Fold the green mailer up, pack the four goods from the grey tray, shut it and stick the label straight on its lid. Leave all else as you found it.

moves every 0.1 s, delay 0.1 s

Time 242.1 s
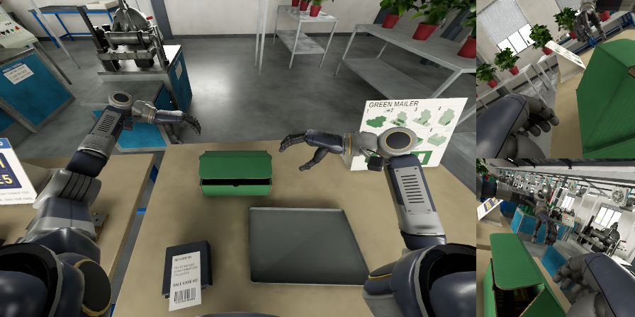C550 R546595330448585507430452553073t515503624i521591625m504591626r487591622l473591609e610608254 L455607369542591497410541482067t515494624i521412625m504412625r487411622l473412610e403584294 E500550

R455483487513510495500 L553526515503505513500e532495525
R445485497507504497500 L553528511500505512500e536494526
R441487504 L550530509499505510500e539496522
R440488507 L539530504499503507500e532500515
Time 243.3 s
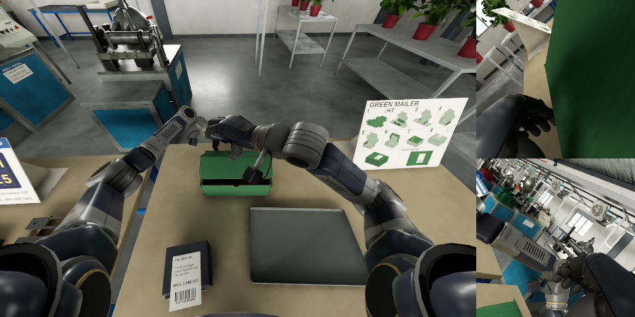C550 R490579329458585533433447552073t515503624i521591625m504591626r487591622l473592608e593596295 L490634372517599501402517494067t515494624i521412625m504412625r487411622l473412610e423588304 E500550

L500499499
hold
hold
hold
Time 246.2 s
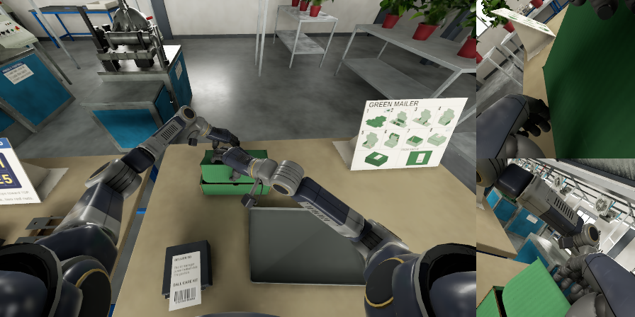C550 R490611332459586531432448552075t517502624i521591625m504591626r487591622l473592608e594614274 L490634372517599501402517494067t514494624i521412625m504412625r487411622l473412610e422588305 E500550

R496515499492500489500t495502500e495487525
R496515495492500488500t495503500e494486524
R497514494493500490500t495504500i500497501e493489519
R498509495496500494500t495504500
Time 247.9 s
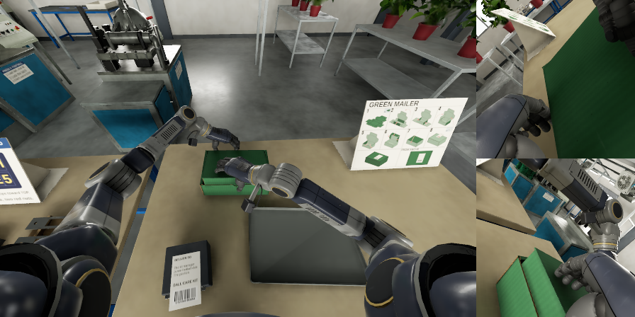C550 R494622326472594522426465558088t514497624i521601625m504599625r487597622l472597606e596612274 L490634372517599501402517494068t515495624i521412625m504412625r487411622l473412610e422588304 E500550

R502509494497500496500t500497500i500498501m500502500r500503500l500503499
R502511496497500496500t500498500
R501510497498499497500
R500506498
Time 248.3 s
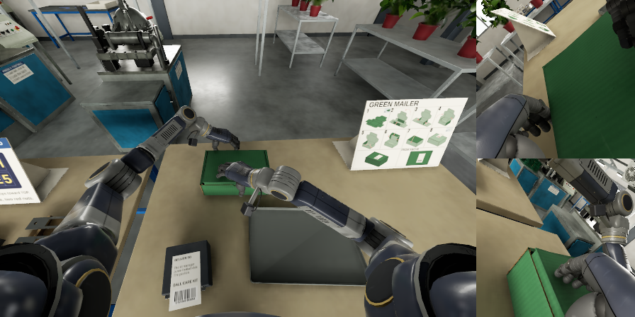C550 R496625324477596518425471559092t515494624i521601625m504601625r487600622l472599605e596612274 L490634372517599501402517494068t515495624i521412625m504412625r487411622l473412610e422588304 E500550

R500502498m501499500
hold
Rm501498500
R500496499t500505500i500496500m500495500r500496500l500499500 L500496500t500496500i500505500m500504500r500504500l499501500
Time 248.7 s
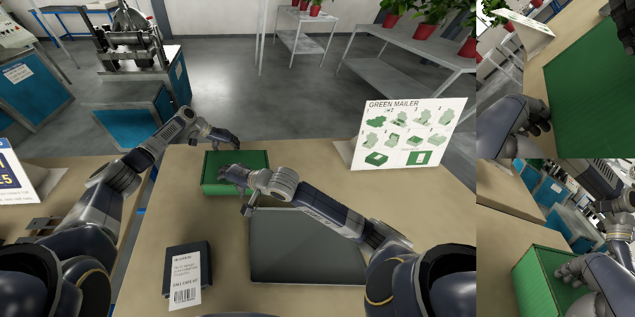C550 R496627324478596517424472559093t515493624i521600626m504602625r487601622l472600605e596613274 L490634372517599501402517494068t515495624i521412625m504412625r487411622l473412610e422588304 E500550

R500476499t500506500i500490500m500494500l500493503 L496481507t500488500i500512500m500512500r500512500l499509500
R503455501i500497499m500494500r500496500l500495503e501479529 L491463514t500488500i500512500m500512500r500512500
R515451505501499501500t500505500i500497499m500494500r500496500l500495502e511473523 L486452509500499499500t500489500i500512500m500512500r500512500e494474507
R528459509t500502500i500501500m500499500r500495500 L481450497500497498500t500490500i500510500m500510500r500511500l500507499e480480498
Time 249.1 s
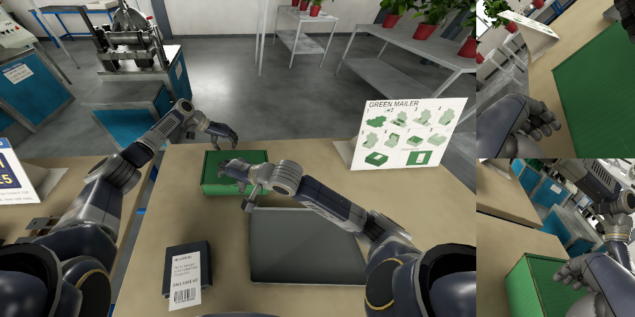C550 R496617324478596517424472559080t515499624i521592626m504596625r487597622l472595607e596608280 L488626376517599501402517494048t515485624i521422625m504422625r487421622l473421610e423584307 E500550

R541473513501498502500t500509501i500495501m500498501 L471457483501493497500t500492500i500505500m500505500r500505500l500508499e463495482
R549485516502497503500t500501500i500499500m500499500 L462468473502489494500t500497500i500504500m500504500r500504500l500503500e453509467
R553491518502497503500t500506500i500496500m500497500 L456479468502487492500t500501500i500501500m500501500l500503500e452519455
R553492518502496503500t500510500i500494500m500496500 L454484466502486491500t500496499i500504500m500502500e457521449
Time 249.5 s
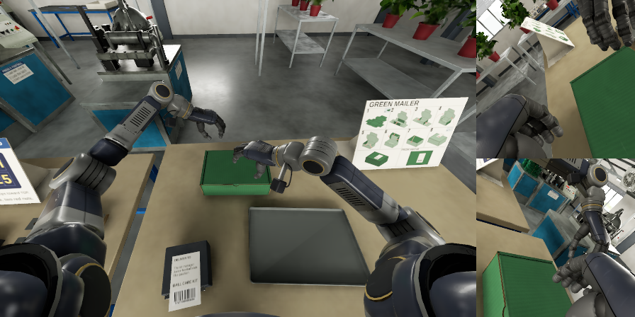C550 R512605330475595518423469556071t515505625i521590626m504593625r487592622l473589609e607601275 L476608370522597505404522484030t515476625i521431625m504431625r487430622l473428609e407581299 E500550

R553492519502496503500t500498500i500501500m500499500 L454486465502485492500t500498500i500501500m500501500
R553492519502497503500 L454486465502485492500t500495499i500503499m500502499
R553493518502497503500i500504500 L455486465502485491500t499500500i500499500m501500500
R553493518502497503500 L458487467502486492500m500499500e488519447
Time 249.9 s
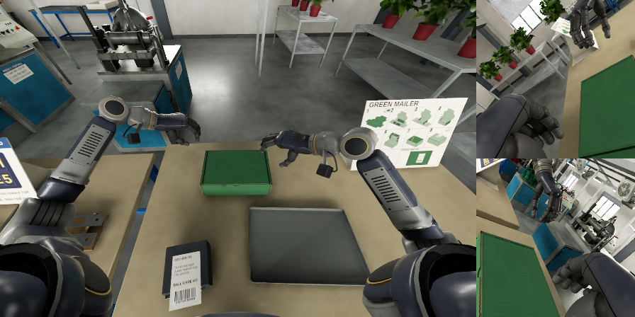C550 R536601338469593520422463551069t515506625i521590626m504590625r487592622l473589609e614601263 L457601356532594515413535465026t515474624i521434625m504433625r487431622l473430609e392590275 E500550

R553492519502497503500 L474492479501492495500e494509468
R550493517502497502500 Li500499500
R531496511501498501500
R510499504 L501501501
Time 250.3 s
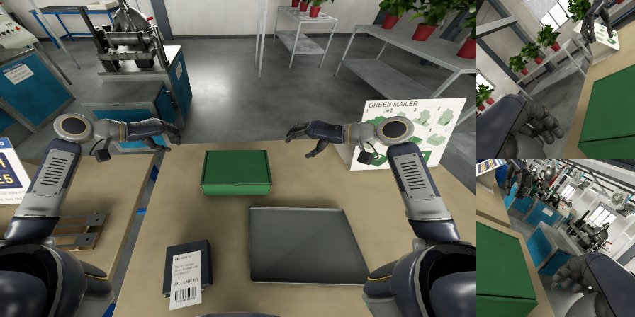C550 R558598347464591521422458546073t515503625i521591626m504591625r487592622l473589609e615599261 L445597347537590522422543455027t515474624i521433625m504432625r487431622l473430609e389596260 E500550

hold
hold
hold
hold
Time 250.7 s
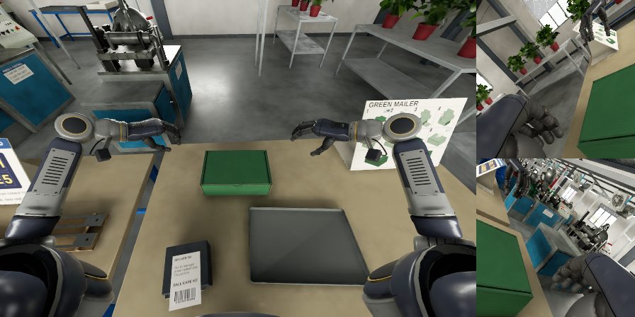C550 R561598348463591521422458545073t515503625i521591626m504591625r487592622l473589609e615599262 L445598347537591521422542455027t515474624i521432625m504432625r487431622l473430609e388596260 E500550

L500500500
L500500500
R500499499
L500500499
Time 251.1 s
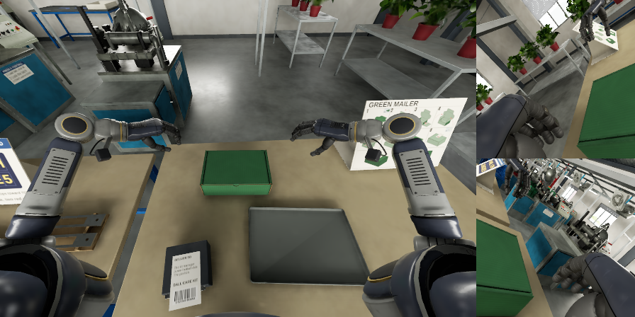C550 R561598348464591521422458546073t515503625i521591626m504591625r487592622l473589609e615599262 L445598348537591521422542455027t515474624i521432625m504432625r487431622l473430609e388596260 E500550

hold
hold
B497500500
B489500500
B478500501
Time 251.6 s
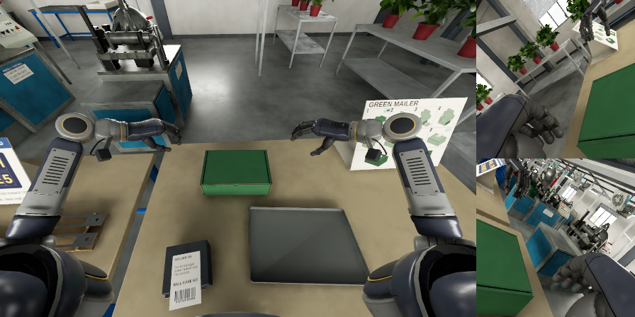C551 R561598347464591521422458546073t515503625i521591626m504591625r487592622l473589609e615598260 L445598347537591521422542455027t515474624i521432625m504432625r487431622l473430609e388596259 E500550

B466500501
B456500501
B447500501
B441500501
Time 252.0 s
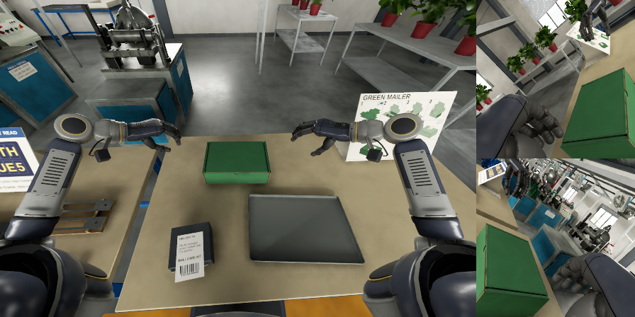C550 R561598347464591521422458546073t515503625i521591626m504591625r487592622l473589609e616599263 L445598347537591521422542455027t515474624i521432625m504432625r487431622l473430609e388596262 E500550

B437500501
B435500501
B435500502
B438500502
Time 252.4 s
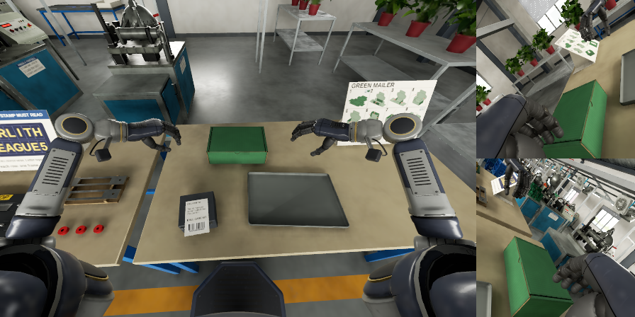C550 R561598348464591521422458546073t515503625i521591626m504591625r487592622l473589609e615599265 L445598347537591521422542455027t515474624i521432625m504432625r487431622l473430609e388596264 E500550

B442500501
B448501501
B457501501
B468500501
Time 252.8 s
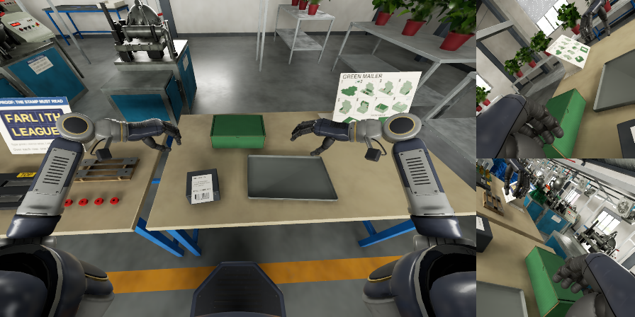C550 R560598348464591521422458545073t515503625i521591626m504591625r487592622l473589609e615599263 L445598348537591521422542455027t515474624i521432625m504432625r487431622l473430609e388596262 E500550

B479500500
B490500500
hold
hold
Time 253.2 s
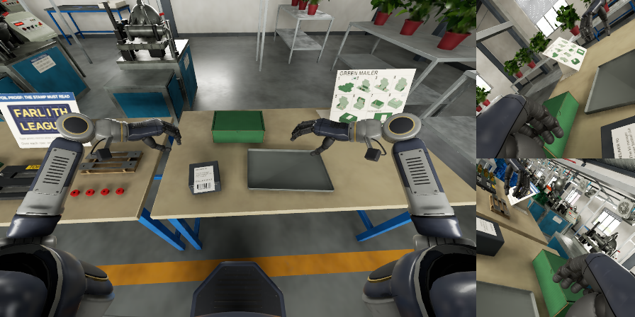C550 R561598348464591521422458545073t515503625i521591626m504591625r487592622l473589609e615599263 L445598348537591521422542455027t515474624i521432625m504432625r487431622l473430609e388596262 E500550

hold
hold
hold
hold
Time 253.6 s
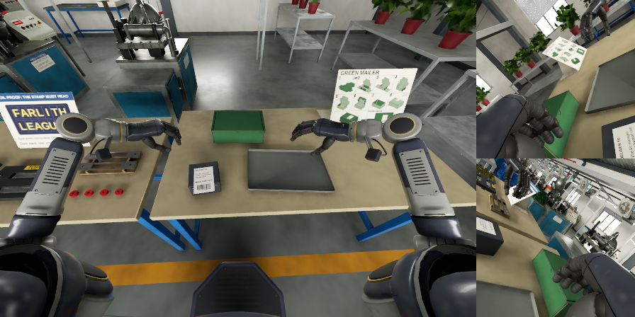C550 R561598348464591521422458546073t515503625i521591626m504591625r487592622l473589609e615599262 L445598348537591521422542455027t515474624i521432625m504432625r487431622l473430609e388596261 E500550

hold
hold
L500515481503506490500
L499530463507512480500
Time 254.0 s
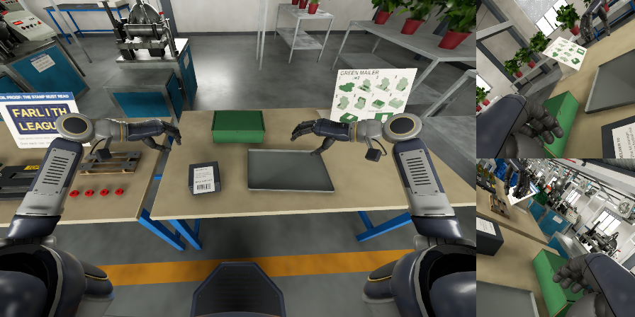C550 R561598348464591521422458546073t515503625i521591626m504591625r487592622l473589609e615599261 L445598347538590521422544456027t515474624i521432625m504432625r487431622l473430609e388596260 E500550

L499535456509513475500
L500535457509514475500e540541468
L502536458509514476500e538531476
L504536460508514477500e536524484
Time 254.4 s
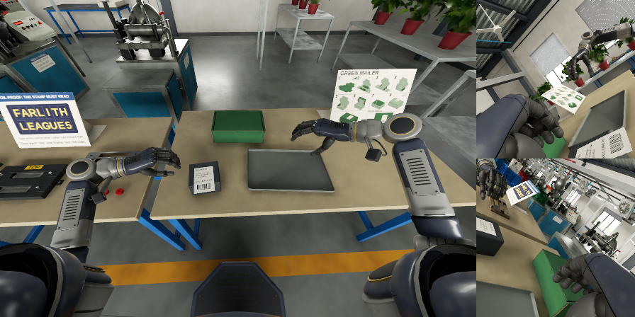C550 R561598348464591521422458546073t515503625i521591626m504591625r487592622l473589609e615599262 L446613329571567521437574478027t515474624i521432625m504432625r487431622l473430609e404617245 E500550

L515539472506511482500e531519492
L525538485504507489500e525514498
L520524493
L508508497500502499500
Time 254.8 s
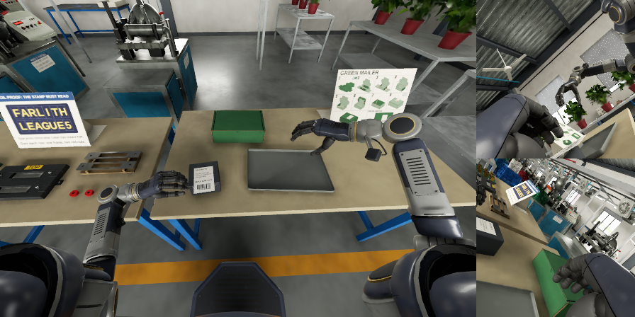C550 R561598348464591521422458546073t515503625i521591626m504591625r487592622l473589609e615598262 L454628319587547515454588492027t515474624i521432625m504432625r487431622l473430609e418626240 E500550

hold
hold
hold
hold
L506500500
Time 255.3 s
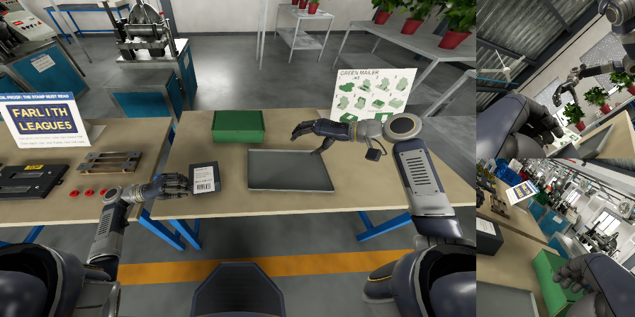C550 R561598348464591521422458546073t515503625i521591626m504591625r487592622l473589609e615598262 L455629319587547515454588492027t515474624i521432625m504432625r487431622l473430609e419626241 E500550

L513501502
L516501502
L514500501
L513499501501499500500
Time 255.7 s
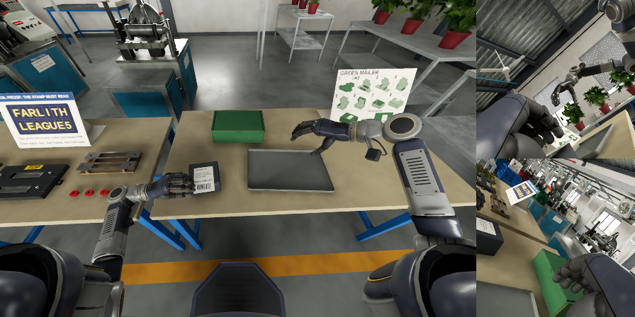C550 R560598348464591521422458546073t515503625i521591626m504591625r487592622l473589609e615598262 L460629320587547514454588492027t515474624i521432625m504432625r487431622l473430609e422627241 E500550

L512499501
L507499500
hold
hold
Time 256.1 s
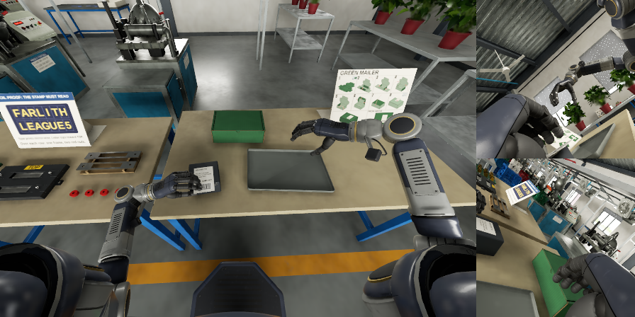C550 R560598348464591521422458546073t515503625i521591626m504591625r487592622l473589609e615598262 L464629320587547515454588492027t515474624i521432625m504432625r487431622l473430609e424628241 E500550

Lt500497500i500504500m500504500r500504500l500504500
Lt500496500m500505500r500505500l500505500
Li500505500m500505500r500505500l500505500
Lt500496500i500505500m500505500r500505500l500505500
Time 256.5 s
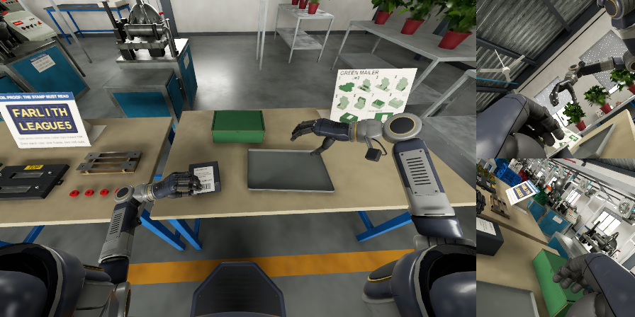C550 R560598348464591521422458546073t515503625i521591626m504591625r487592622l473589609e615598262 L464629320587547515454588492021t515471624i521436625m504436625r487435622l473434609e424628241 E500550

Li500505500m500505500r500505500l500505500
Lt500497500i500505500m500505500r500505500l500505500
Lt500497500i500505500m500505500r500505500l500505500
Lt500496500i500505500m500505500r500505500l500505500
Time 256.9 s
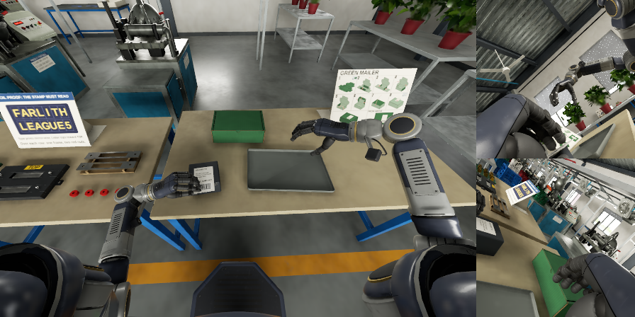C550 R560598348464591521422458546073t515503625i521591626m504591625r487592622l473589609e615598262 L464629320587547515454588492010t515467624i521442625m504442625r487442622l473440609e424628241 E500550

Lt500496500i500505500m500505500r500505500l500505500
Lt500496500i500505500m500505500r500505500l500505500
Lt500496501i500501500m500501500
Lt500496500m500500499
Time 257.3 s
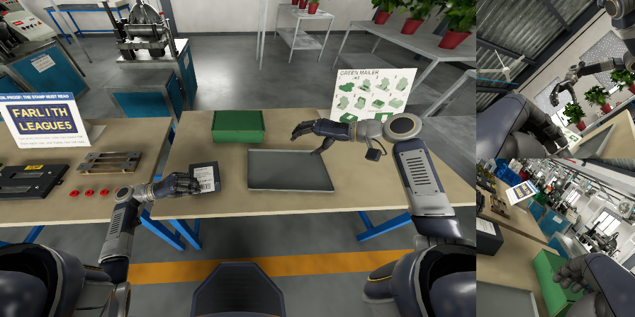C550 R560598348464591521422458546073t515503625i521591626m504591625r487592622l473589609e615598262 L464629320587547516454588492002t515463624i521446626m504446626r487447622l473446609e424628241 E500550

Lt500499499i500503499m500502499l500503500
Lt501495498i499506498m500504499r501502499l500504500
Lt501492497i499509497m501506498r501503499
Lt501489496
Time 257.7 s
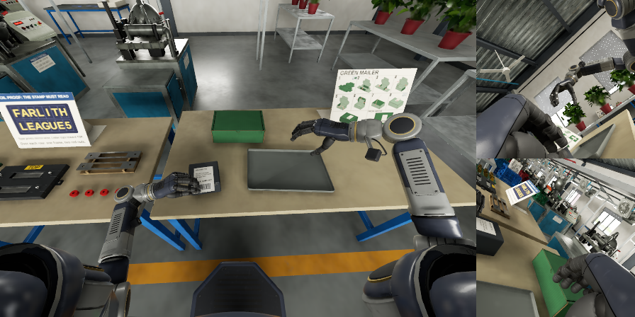C550 R560598348464591521422458546073t515503625i521591626m504591625r487592622l473589609e615598262 L464629320587547516454588492000t515462624i521447626m503446626r487448622l472450610e424628241 E500550

hold
Lt501491497
hold
Lr500503498
hold
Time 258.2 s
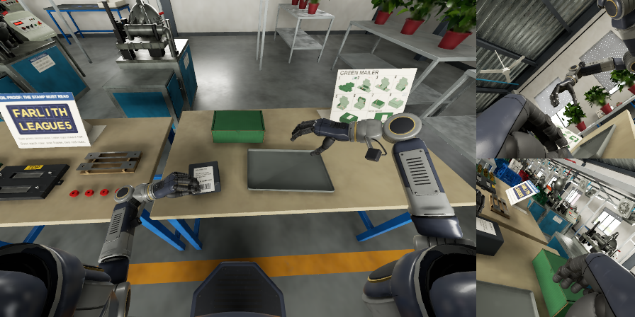C550 R560598348464591521422458546073t515503625i521591626m504591625r487592622l473589609e615599262 L464628320587547516454588493000t515460624i521447626m504447626r488448622l473451609e424628241 E500550

hold
hold
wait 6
L500497499
L500492499
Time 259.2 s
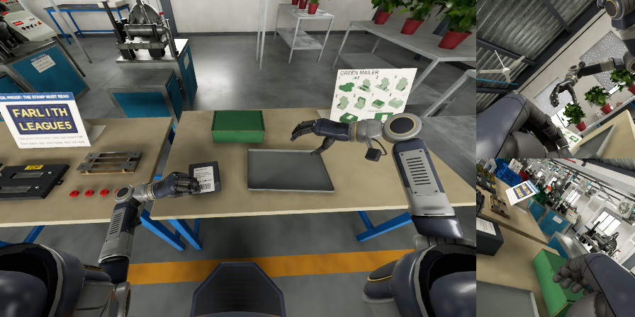C550 R560598348464591521422458546073t515503625i521591626m504591625r487592622l473589609e615598262 L464628320587547516454589493000t515460624i521447626m504447626r487448621l473451609e424628241 E500550

L499484499e493497500
L499475499
L499467499i500507497r500500501
L499462499500500500500
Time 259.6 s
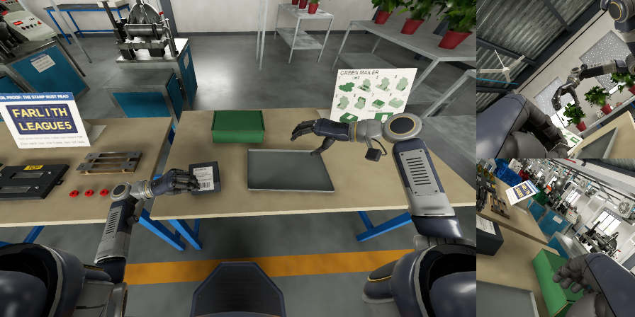C550 R560598348464591521422458546073t515503625i521591626m504591625r487592622l473589609e615598262 L464622320587547515454588492000t515460623i521448625m505449625r487450621l473451609e422628240 E500550

L500461499
L500464499i499506498m500502499r501502499e486494504
L500477499
L500492498
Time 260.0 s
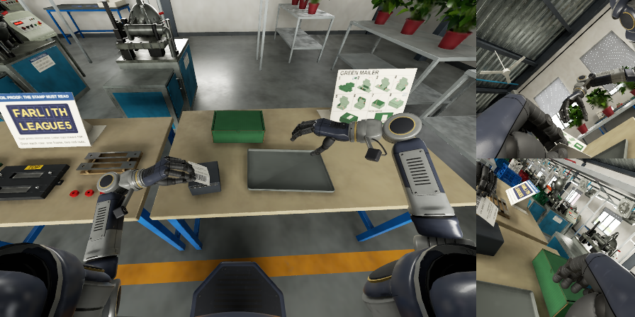C550 R560598348464591521422458546073t515503625i521591626m504591625r487592622l473589609e615599262 L464606320587548515453588492000t515460624i522448625m505449625r487450622l473451609e418626242 E500550

hold
hold
hold
B506500500
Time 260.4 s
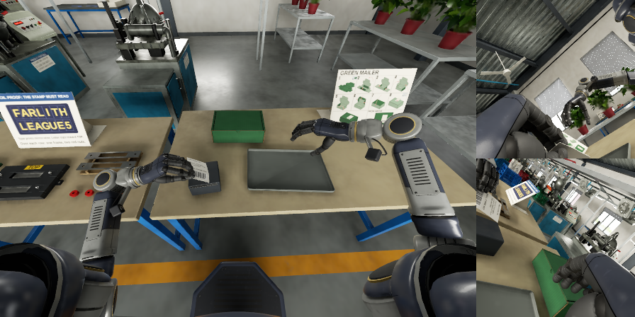C550 R560598348464591521422458546073t515503625i521591626m504591625r487592622l473589609e615598262 L464604320587547515453588492000t515460624i521448626m504449625r488450621l473451609e417625242 E500550

B515500500
B526500500
Lm500501500 B535500500
B544500500
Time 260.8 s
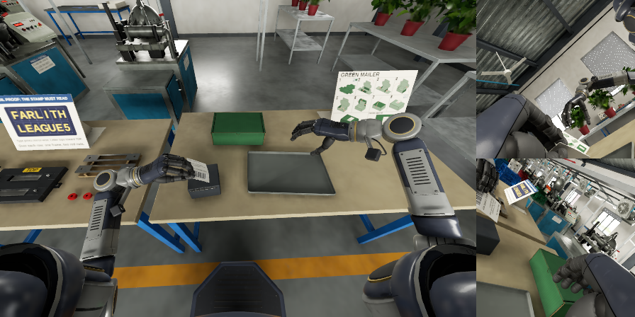C550 R560597349464591521422458545073t515503625i521591626m504591625r487592622l473589609e615599263 L464604321587547516454588492000t515460624i521448626m504449625r488450621l473451609e417625244 E500550

B550500500
B555501500
B557501500
B557500500
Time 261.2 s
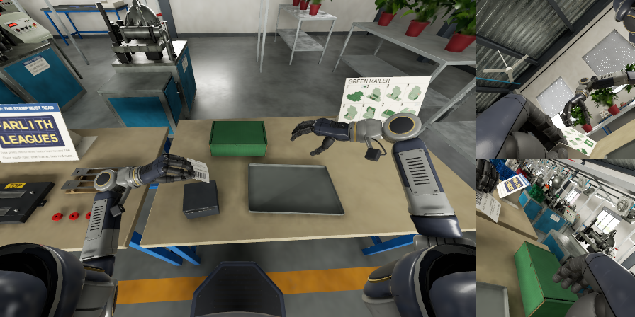C550 R560598348464591521422458546073t515503625i521591626m504591625r487592622l473589609e615598265 L464604320587547515454588492000t515460624i521448626m504449625r488450621l473451609e417625246 E500550

B555500500
B551500500
L500499498 B545500500
B538500500
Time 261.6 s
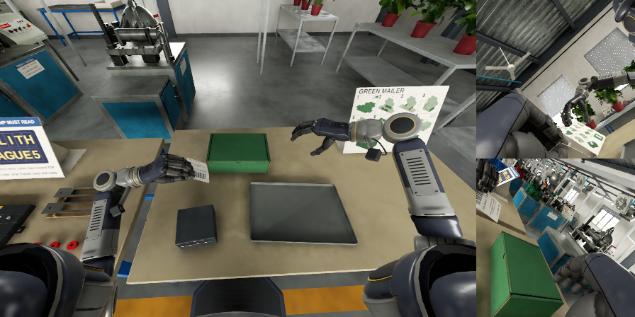C550 R561598348464591521422458546073t515503625i521591626m504591625r487592622l473589609e615598261 L464604320587547515454588492000t515460624i521448626m504449625r488450621l473451609e417625241 E500550

B529501500
B518500500
Lr500502499 B508500500
hold
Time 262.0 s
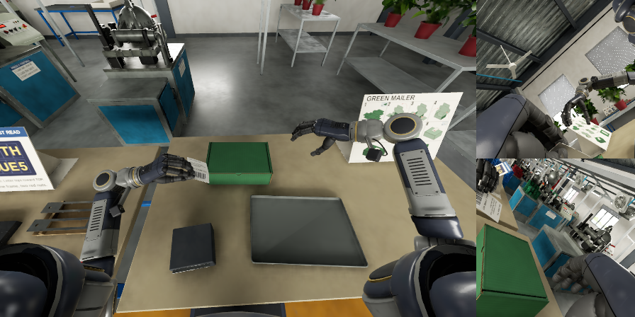C551 R561598347464591521422458546073t515503625i521591626m504591625r487592622l473589609e615598260 L464604319587547515454588492000t515460624i521448626m504449625r488450621l473451609e417625240 E500550

hold
hold
hold
hold
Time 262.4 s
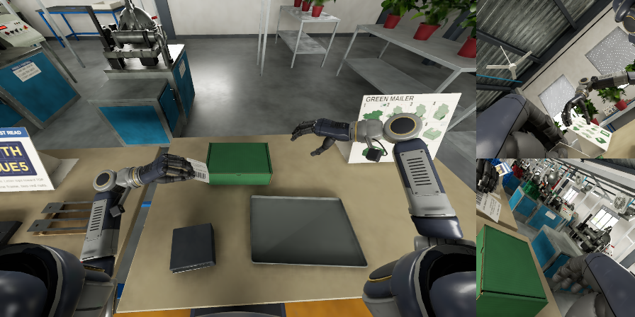C550 R561598348464591521422458545073t515503625i521591626m504591625r487592622l473589609e615599262 L464604320587547515454588492000t515460624i521448626m504449625r488451621l473451609e417625243 E500550

hold
hold
R488505502496508497500 L516500511500502499500
R476511507492517494500 L532501524500504497500
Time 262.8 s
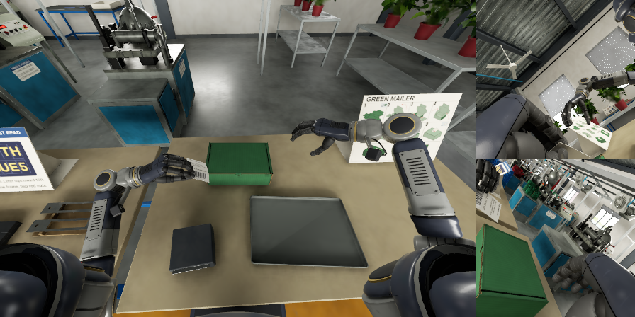C550 R560598348464591521422458546073t515503625i521591626m504591625r487592622l473589609e615598262 L464604320587547515454588492000t515460624i521448626m504449625r488451621l473451609e417625242 E500550

R471513509491520493500 L539503530500505497500
R472512508492520493500 L538502530501504497500e495491537
R472512508492520493500 L538501529501504497500e497490539
R471512507492520493500 L538501529501504496500e503489541
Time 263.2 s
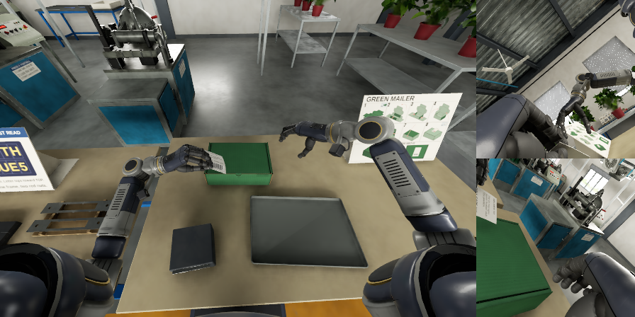C550 R550604351478596517434473570073t515503625i521591626m504591625r487592622l473589609e616595266 L480605332590544509457590495000t515460624i521448626m504449625r488451621l473451609e415623256 E500550

R471512508492520493500 L539502529500504496500e508489543
R472512509492521493500 L537503528500504497500t501493498m499500500r500502499e513488541
R473512509492521494500 L529510522501503498500e515491531
R475511508492519494500 L519515514501501498500e513495520
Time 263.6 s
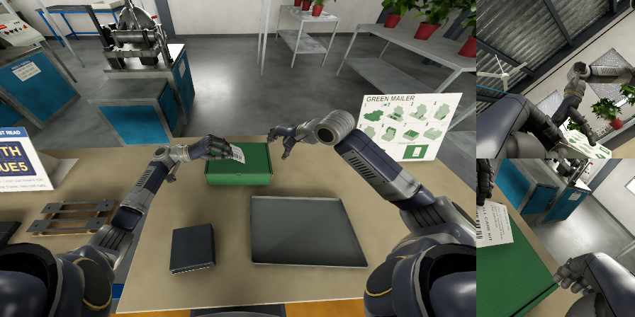C550 R538609355493599509456489589073t515503625i521591626m504591625r487592622l473589609e612588281 L496606344592539502461592498000t515460624i521448626m504449625r488451621l473451609e417617274 E500550

R484506504495512496500 L509511506
R494501500 Lm501503499
hold
hold
